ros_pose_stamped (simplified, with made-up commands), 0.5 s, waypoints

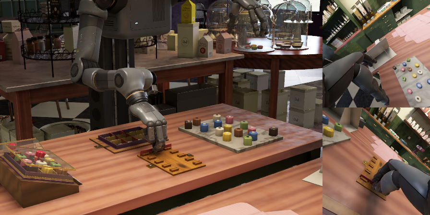R 581 -426 23, 10 -1 -99, 98 -19 10, 0, tips 16 41 123, 24 53 124, 6 54 123, -13 40 64. L 606 -33 328, 0 0 -100, -100 0 0, 96, tips 17 13 122, 29 -106 123, 6 -107 125, -18 -107 121. Camera 1509 -1359 506, -67 69 -27, 72 70 -1
right_pose: {position: {x: 0.5808, y: -0.4256, z: 0.0225}, orientation: {x: 0.771, y: 0.635, z: 0.035, w: 0.037}}
right_gripper: {position: 0.0000}
right_thumb: {thumb_x: 0.0165, thumb_y: 0.0410, thumb_z: 0.1228}
right_index: {index_x: 0.0240, index_y: 0.0531, index_z: 0.1244}
right_middle: {middle_x: 0.0056, middle_y: 0.0535, middle_z: 0.1234}
right_ring: {ring_x: -0.0132, ring_y: 0.0402, ring_z: 0.0639}
left_pose: {position: {x: 0.6056, y: -0.0329, z: 0.3284}, orientation: {x: 0.707, y: -0.707, z: 0.000, w: 0.000}}
left_gripper: {position: 0.0960}
left_thumb: {thumb_x: 0.0168, thumb_y: 0.0126, thumb_z: 0.1220}
left_index: {index_x: 0.0291, index_y: -0.1060, index_z: 0.1235}
left_middle: {middle_x: 0.0056, middle_y: -0.1069, middle_z: 0.1246}
left_ring: {ring_x: -0.0180, ring_y: -0.1070, ring_z: 0.1210}

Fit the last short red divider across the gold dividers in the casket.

right_pose: {position: {x: 0.5808, y: -0.4256, z: 0.0305}, orientation: {x: 0.770, y: 0.636, z: 0.031, w: 0.042}}
right_gripper: {position: 0.0003}
right_thumb: {thumb_x: 0.0209, thumb_y: 0.0695, thumb_z: 0.1084}
right_index: {index_x: 0.0231, index_y: 0.0374, index_z: 0.1168}
right_middle: {middle_x: 0.0056, middle_y: 0.0408, middle_z: 0.1162}
right_ring: {ring_x: -0.0132, ring_y: 0.0402, ring_z: 0.0591}
left_pose: {position: {x: 0.6055, y: -0.0330, z: 0.3286}, orientation: {x: 0.707, y: -0.707, z: 0.000, w: 0.000}}
